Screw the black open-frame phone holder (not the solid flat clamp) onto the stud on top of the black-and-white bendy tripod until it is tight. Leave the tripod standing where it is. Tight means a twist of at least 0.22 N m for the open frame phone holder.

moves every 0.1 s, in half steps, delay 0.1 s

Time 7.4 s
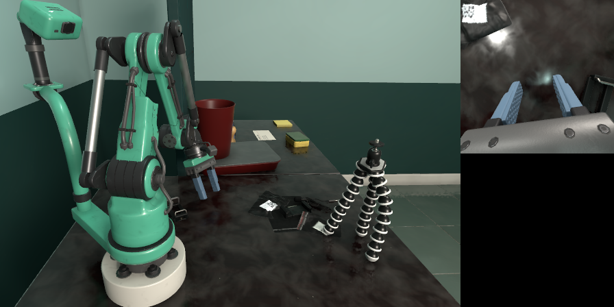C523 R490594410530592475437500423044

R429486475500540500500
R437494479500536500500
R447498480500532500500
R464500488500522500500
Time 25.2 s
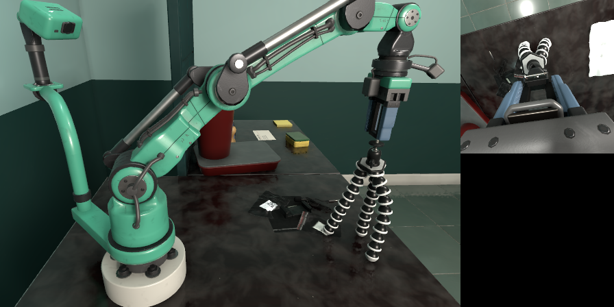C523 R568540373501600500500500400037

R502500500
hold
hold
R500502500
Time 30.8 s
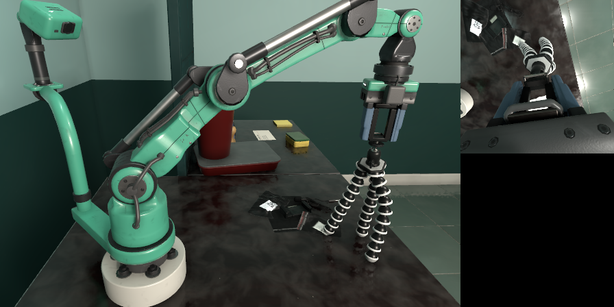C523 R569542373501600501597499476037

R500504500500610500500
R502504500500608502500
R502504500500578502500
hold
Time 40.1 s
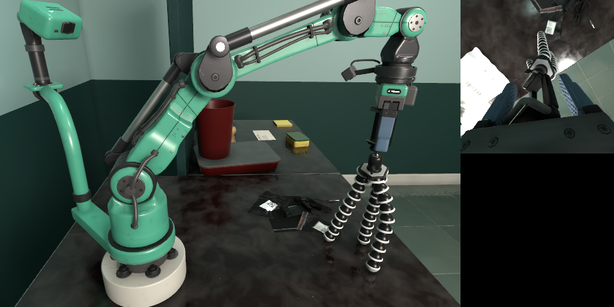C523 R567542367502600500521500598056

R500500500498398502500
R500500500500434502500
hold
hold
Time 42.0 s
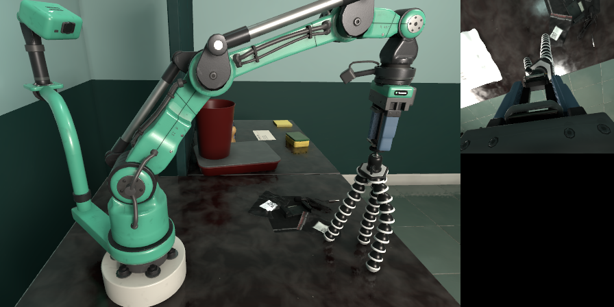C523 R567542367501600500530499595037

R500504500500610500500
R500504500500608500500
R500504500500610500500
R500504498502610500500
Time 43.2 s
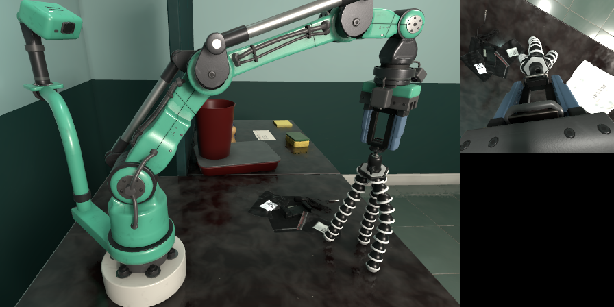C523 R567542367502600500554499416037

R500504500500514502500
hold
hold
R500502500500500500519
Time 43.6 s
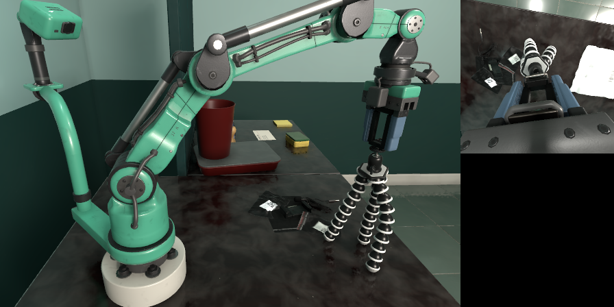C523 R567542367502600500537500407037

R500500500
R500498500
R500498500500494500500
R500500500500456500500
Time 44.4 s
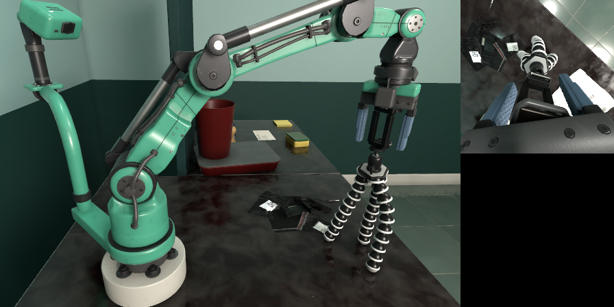C523 R567542367501600500588499452056

R500500500498392500500
R500500500498390500500
R500500500498394500500
R500500500498392500500
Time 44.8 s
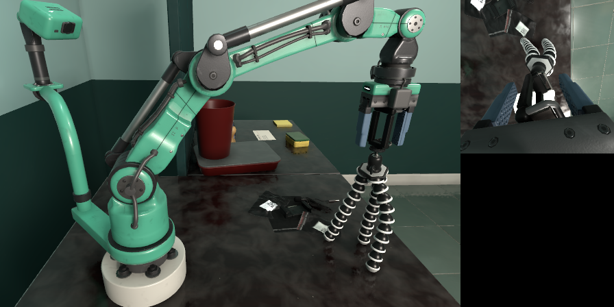C523 R567542367502600500596498527056

R500500500498390500500
R500500500498390502500
R500500500498392502500
R500500500498394500500
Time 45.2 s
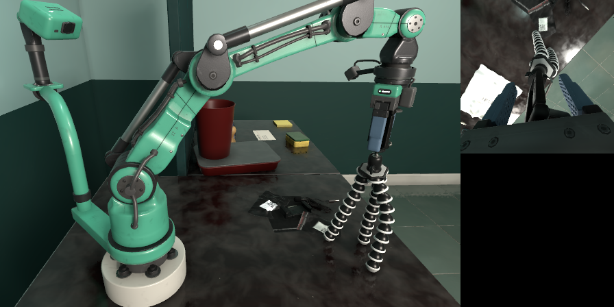C523 R567542367502600500556499583056

R500500500498392500500
R500500500498392500500
R500500500498398500500
R500500500498436500500
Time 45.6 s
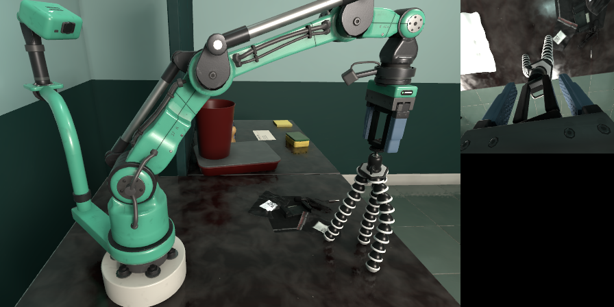C523 R567542367502600500482500598056

hold
hold
hold
R500502500500500500460
R500502500500500500460
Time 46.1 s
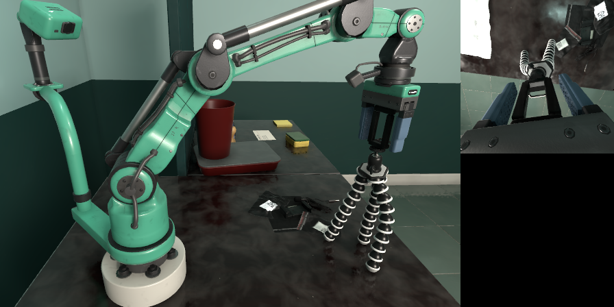C523 R567542367502600500464501593056

R500502500500500500460
hold
hold
R500500500500500500462
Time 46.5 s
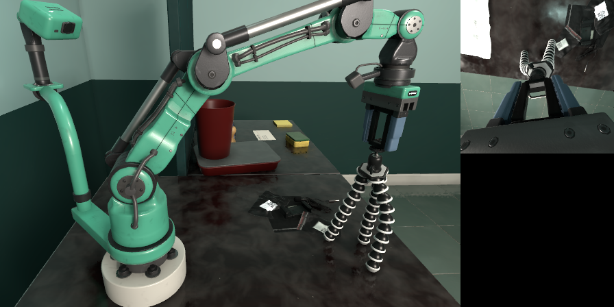C523 R567542367502600500463501593037

hold
R500502500
R500504500502524500500
R500506500502566500500
R500504500502596500500
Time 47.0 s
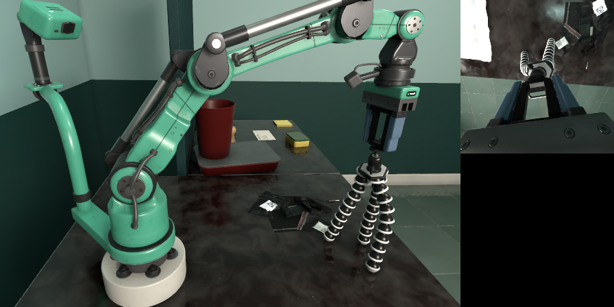C523 R567543367502600500475500597037

R500504502502606500500
R500504500502608500500
R500504500502610500500
R500504500504608501500
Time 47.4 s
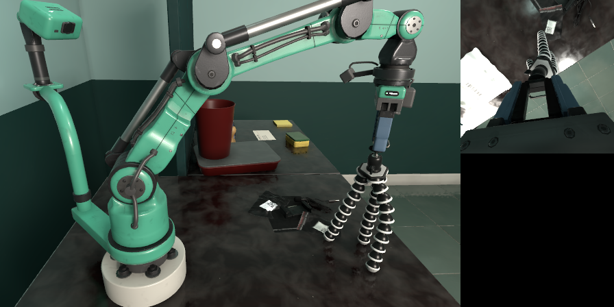C523 R567543367502600500558499582037

R500504500502608500500
R500504502502610500500
R500504502502610498500
R500504500502608498500
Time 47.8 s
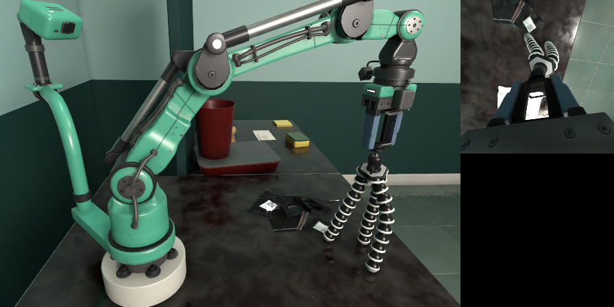C523 R567543367502600499596498527037

R502504500504608501500
R502504500504610499500
R500504500502608498500
R500504500502608498500
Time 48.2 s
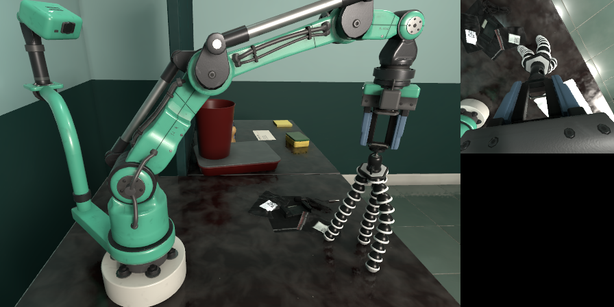C523 R566543367502600500582499443037

R502504500502610498500
R502504500502588500500
R502504500500544500500
hold
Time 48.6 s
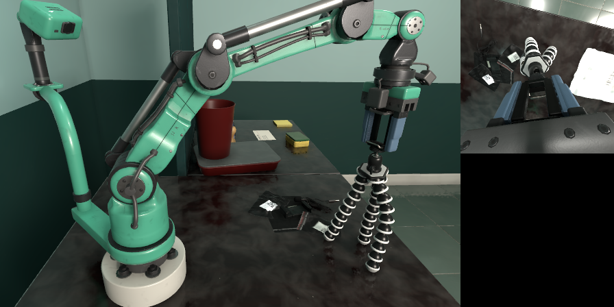C523 R567543367501600500537500407037

hold
R500500500500500500519
R500496500
hold
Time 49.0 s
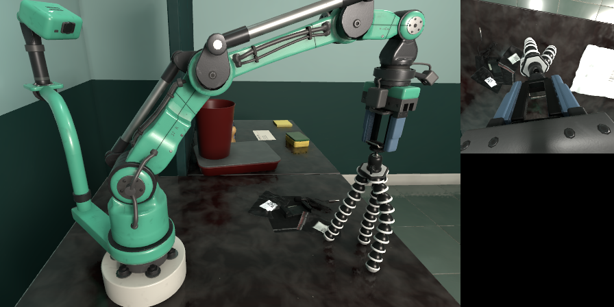C523 R567543367501600500537500407039

R500498500500492500500
R500500500500456500500
R500500500500418500500
R500500500498398500500
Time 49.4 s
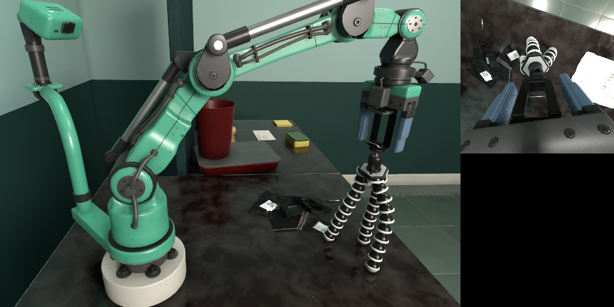C523 R567542367501600500555500417056

R500500500498392500500
R500500500498392500500
R500500500498392500500
R500500500498392500500
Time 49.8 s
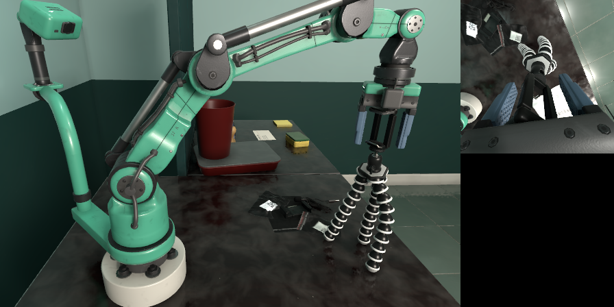C523 R567542367502600500598498480056

R500500500498392500500
R500500500498394500500
R500500500498392500500
R500500500498392502500
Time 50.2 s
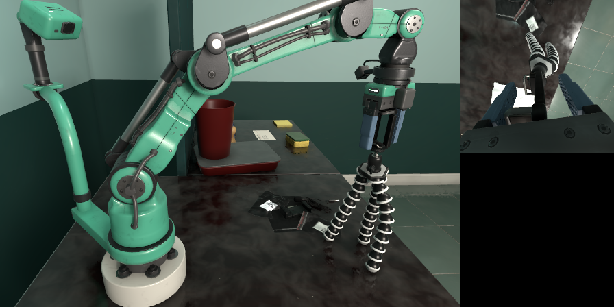C523 R567542367502600500584498554056

R500500500498390502500
R500500500498392500500
R500500500498394500500
R500500500498394500500
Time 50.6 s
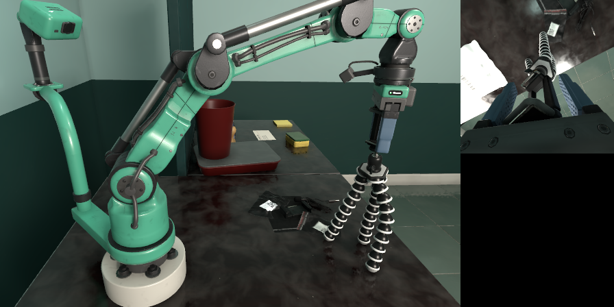C523 R567542367502600500520500598056

R500500500498400502500
R500500500500438502500
R500500500500476500500
hold
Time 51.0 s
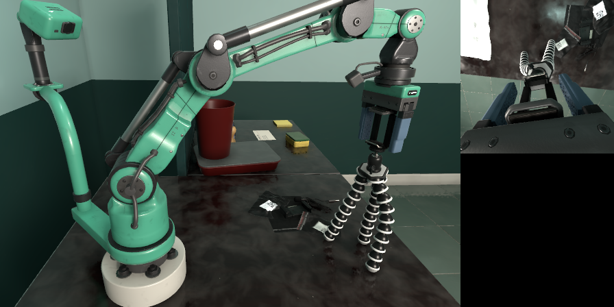C523 R567542367501600500464500593056

hold
R500500500500500500460
R500500500500500500460
R500500502500500500460
hold
R500500500
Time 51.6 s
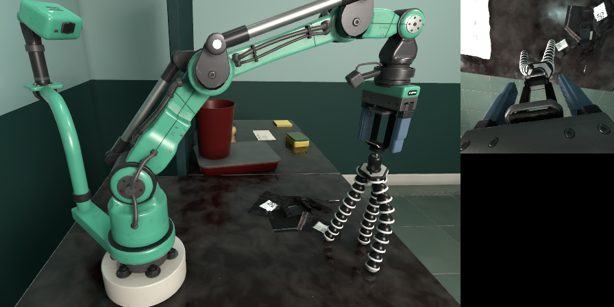C523 R567542367502600500463501593037

R500500500500500500463
hold
R500502500
R500504500
R500506500
hold
R500504500
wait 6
R500504500500508500500
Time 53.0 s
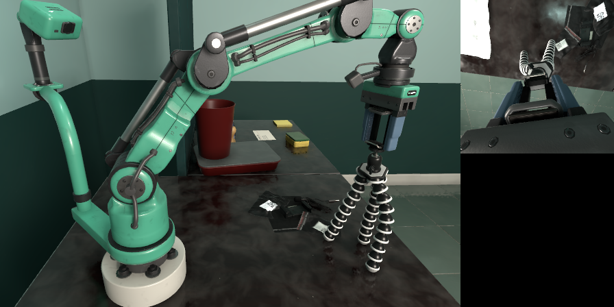C523 R566542367502600500463501593037

R500504500502544500500
R500504500502584500500
R500504500502602500500
R500502500502610500500
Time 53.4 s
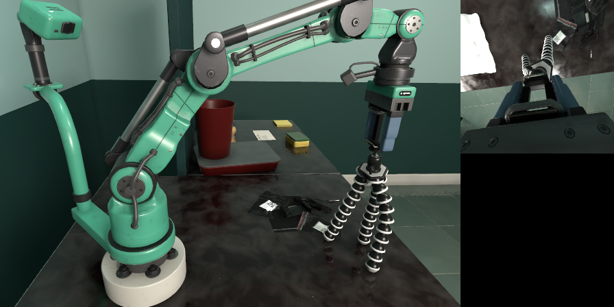C523 R566542367502600500502500600037

R500504500502608500500
R500504500502610500500
R500504500502608500500
R500504500502606500500
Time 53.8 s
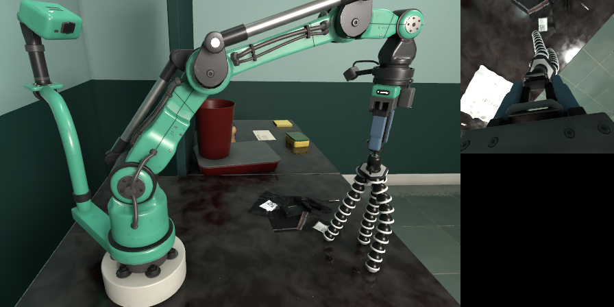C523 R566542367502600500572498569037

R500502500502578502500
R500504500502552502500
R500504500500540500500
R500504500500538500500
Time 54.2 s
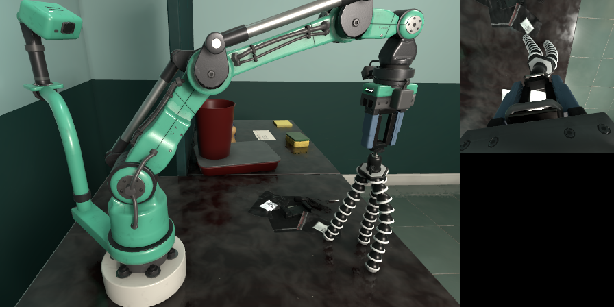C523 R566542367502600500597498525037

R500504500502536500500
R500504500502538500500
R500504500502562500500
R500504500502590500500
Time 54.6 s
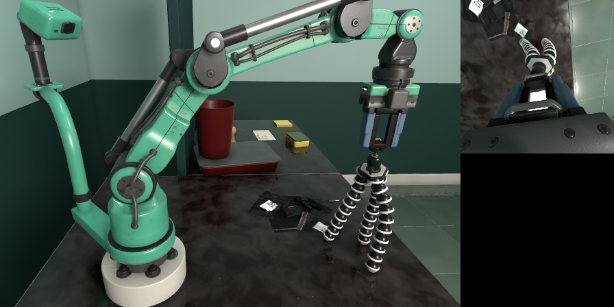C523 R566542367502600500600498496037

R500504500502604500500
R500502500502610500500
R502504500502610500500
R500504500502606500500
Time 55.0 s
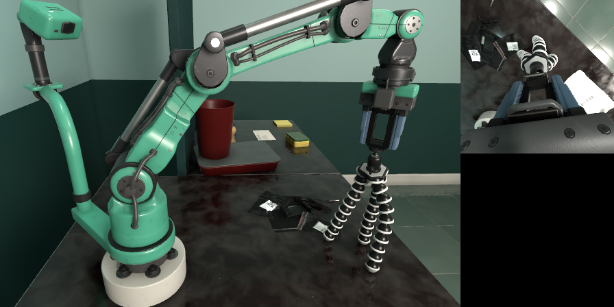C523 R566542367502600500571499430037

R500504500502570500500
R500504500502528500500
hold
hold
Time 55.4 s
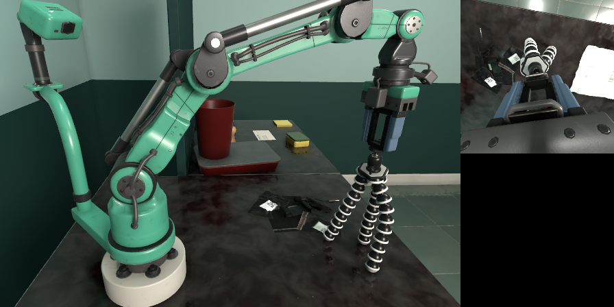C523 R566542367502600500537499407037

R500500500500500502519
R500498500
R500498500
R500498500500494500500
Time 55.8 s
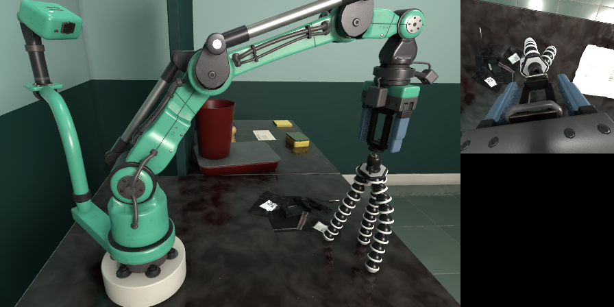C523 R566542367501600500537499407056

R500498500500456500500
R500500500498416500500
R500500500498396500500
R500500500498392500500
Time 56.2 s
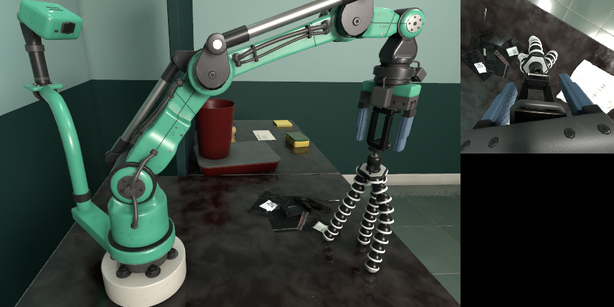C523 R566542367502600500570499428056

R500500500498392500500
R500500500498392502500
R500500500498392502500
R500500500498392500500
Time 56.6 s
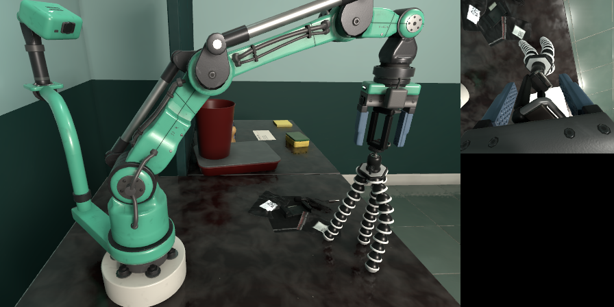C523 R566542367501600500600499499056

R500500500498392500500
R500500500498394502500
R500500500498392502500
R500500500500392500500
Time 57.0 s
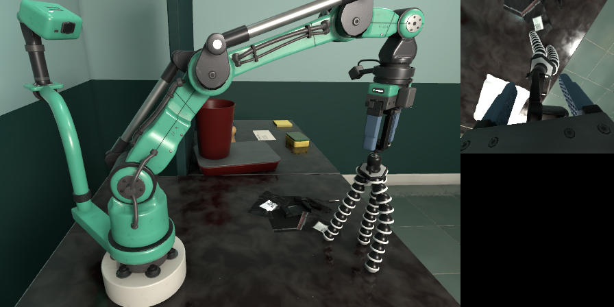C523 R566542367502600500564499576056

R500500500500392500500
R500500500498390500500
R500500500498390500500
R500500500498398500500
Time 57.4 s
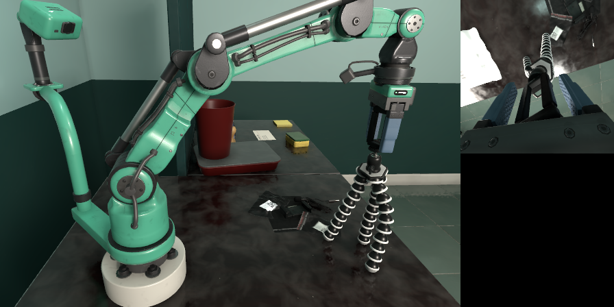C523 R566542367502600500501500600056

R500500500498438500500
R500500500498474500500
hold
hold
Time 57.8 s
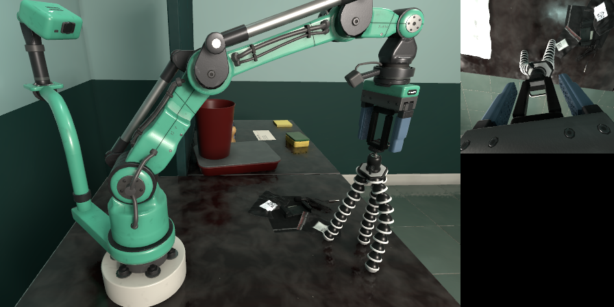C523 R566542367502600500463501593056

R500500500500502500460
R500502500500502500460
R500504500500500500460
hold
hold
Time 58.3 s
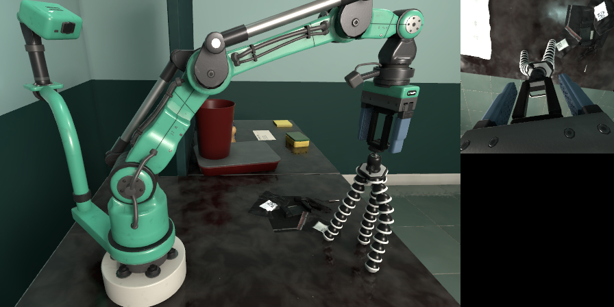C523 R566542367502600500463501593055

R500500500500500500463
hold
R500502500
R500504500500508500500
R500506500502540500500
R500506500502576500500
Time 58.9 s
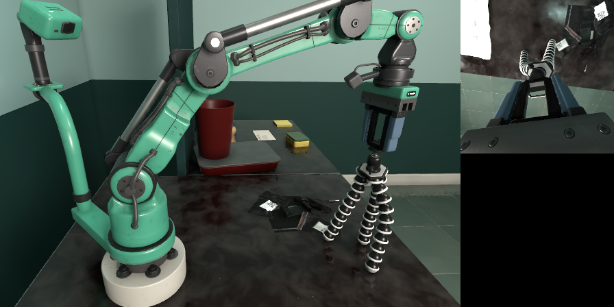C523 R566543367502600500468501595037

R500504500502596500500
R500504500502600500500
R500504500502602500500
R500504500502600500500
